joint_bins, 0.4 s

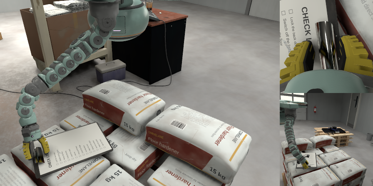R joints 63 20 -13 2 22 -21 93, 673 -196 690, 43 35 -84, 61 -79 -2, 44. Torso joints 529. Camera 1286 340 1412, -84 -14 -52, -17 99 0

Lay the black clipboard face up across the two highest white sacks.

128 129 128 128 128 128 128 13 128
